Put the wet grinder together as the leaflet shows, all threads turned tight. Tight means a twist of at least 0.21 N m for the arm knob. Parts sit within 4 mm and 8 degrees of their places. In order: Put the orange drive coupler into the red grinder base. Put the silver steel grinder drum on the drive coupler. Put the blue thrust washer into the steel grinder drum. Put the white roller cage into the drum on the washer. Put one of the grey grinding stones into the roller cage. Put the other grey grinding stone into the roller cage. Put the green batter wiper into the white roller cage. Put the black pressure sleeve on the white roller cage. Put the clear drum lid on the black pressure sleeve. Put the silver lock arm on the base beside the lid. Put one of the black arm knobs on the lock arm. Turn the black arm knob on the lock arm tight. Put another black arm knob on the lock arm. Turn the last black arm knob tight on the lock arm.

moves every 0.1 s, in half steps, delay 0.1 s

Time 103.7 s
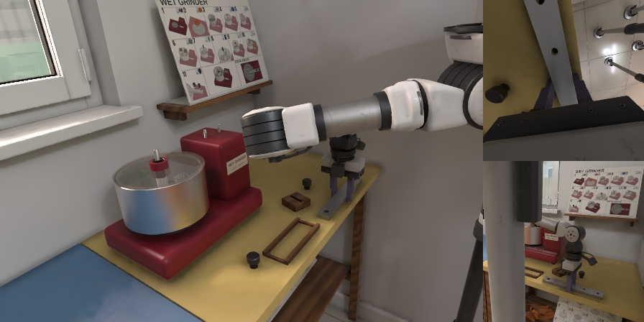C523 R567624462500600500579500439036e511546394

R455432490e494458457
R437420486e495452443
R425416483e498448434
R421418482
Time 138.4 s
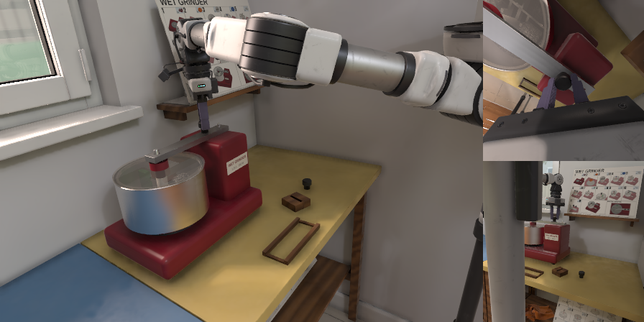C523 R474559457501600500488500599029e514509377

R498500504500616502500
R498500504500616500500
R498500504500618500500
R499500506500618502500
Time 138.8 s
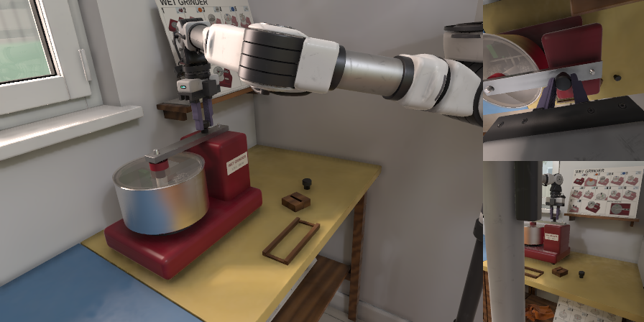C523 R473559457501600500565500576029e513512377

R499500506502616502500
R499500506502616500500
R501500506502618500500
R501500506502618500500
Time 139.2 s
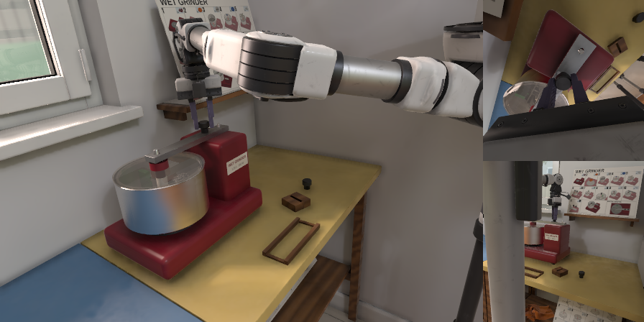C523 R473559457500600499600500502029e512514377

R501500506502616500500
R503500506502616500500e496518504
R503500506502618500500
R503500506500618500500
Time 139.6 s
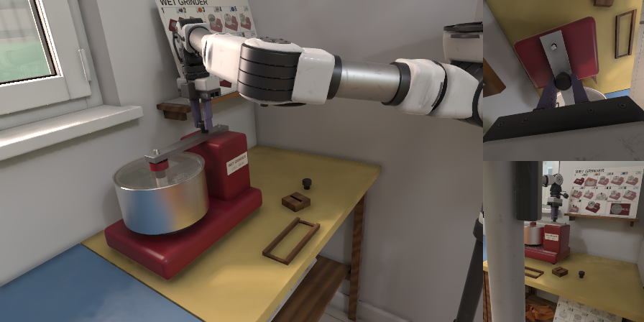C523 R473559457500600499569499427029e512517377

R505500507500616500500
R506500505500616500500
R506498505500618500500
R506498503500618500500
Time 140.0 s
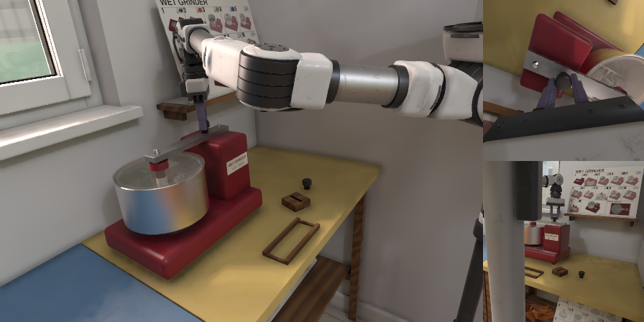C523 R473559457500600500492500400029e511519378

R506498503500610500500
R506498503500570500500
R504498502500528500500
hold
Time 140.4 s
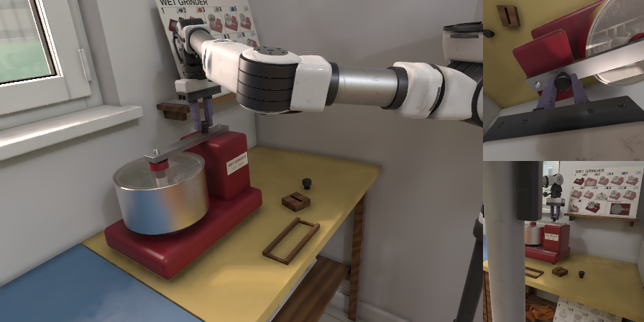C523 R473559457500600500429500429029e511520378

hold
R504498500500500500510
hold
hold
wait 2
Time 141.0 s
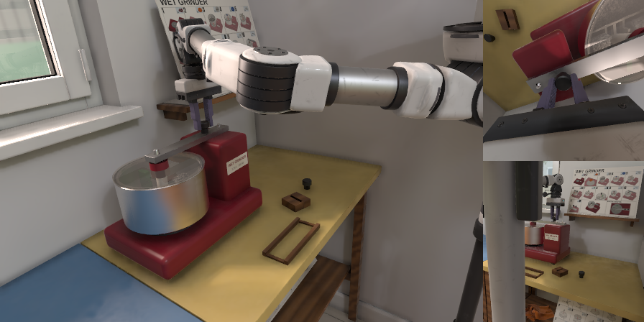C523 R473559457500600500427500431029e511520378

hold
R500502500500492500500
R500502500500456500500
R500500500500416500500
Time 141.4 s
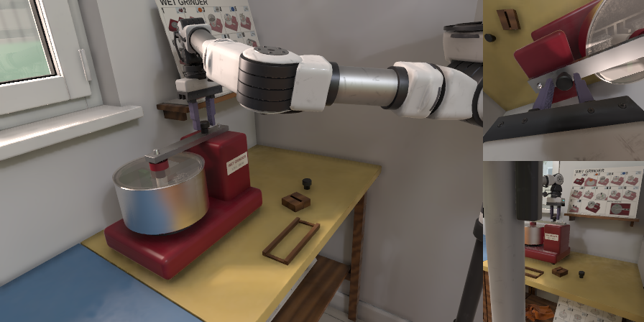C523 R473559457500600500429500430039e511520378

R500500500500396500500
R500500500500392498500
R500500500502392498500e500500498
R500498500500390500500
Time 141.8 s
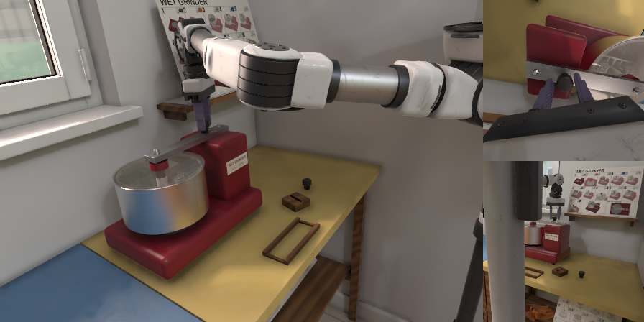C523 R473559457500600500488500401039e511518378

R500500500500390500500
R500500500500392500500
R500500500500392500500
R500500500500390500500
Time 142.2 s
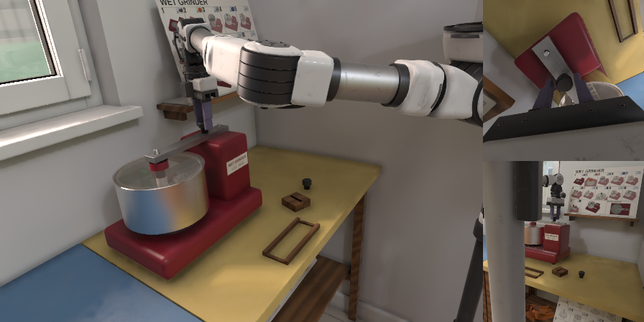C523 R473559457500600500562500421039e512517378

R500500500502390500500
R500500500502392500500
R500500500500392500500
R500500500500390500500
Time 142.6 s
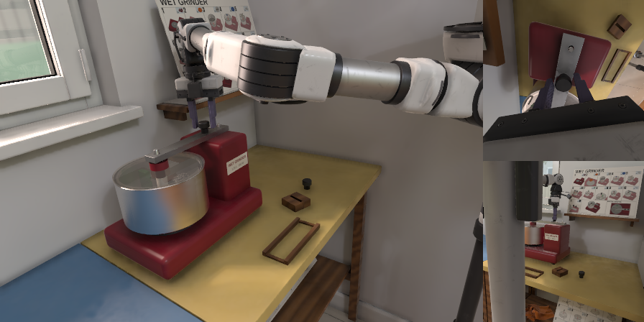C523 R473559457500600500599500489039e512515377

R500498500500390500500
R500500500500392500500e502496498
R500500500502392500500
R500500500502392500500
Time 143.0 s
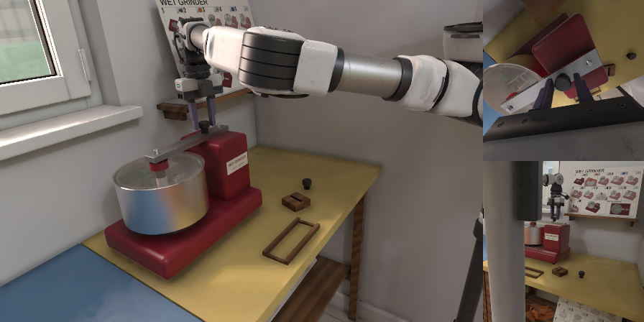C523 R473559457500600499578500562039e512513377

R500498500500390498500
R500500500500390498500
R500500500500392500500
R500500500500392500500
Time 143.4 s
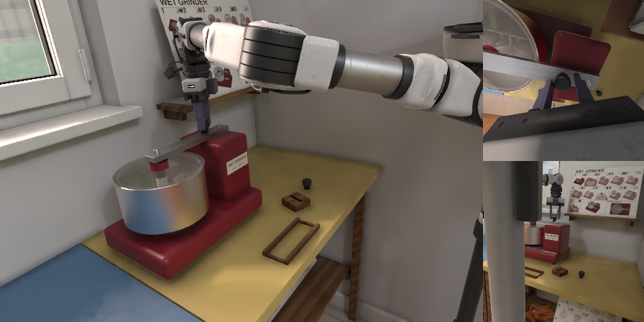C523 R473559458501600500511500599039e513510377

R500500500500392500500
R500500500500390500500
R500500500500390500500
R500498500500392500500
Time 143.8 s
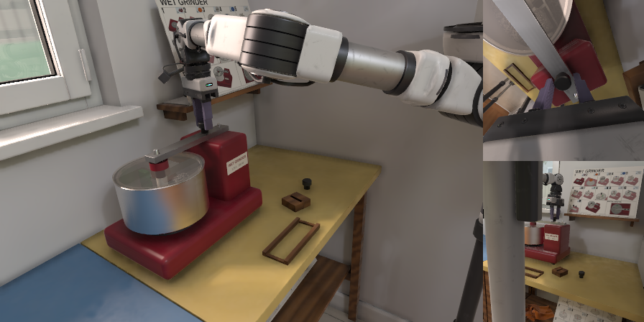C523 R473559457500600500437500578039e514507377

R500500500500392500500
R500500500502398500500
R500500500502434500500
R500500500500474500500
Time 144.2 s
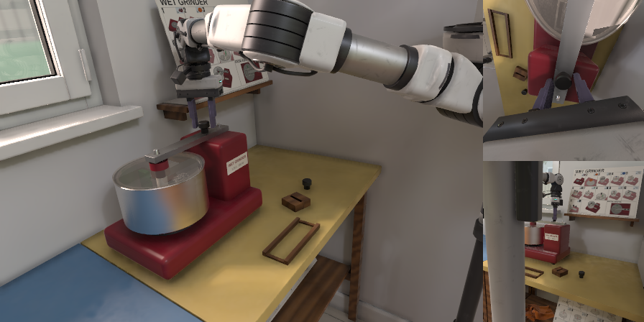C523 R473559458500600500401500512039e515503378

hold
R500500500500502500479
hold
R500500500500500500500
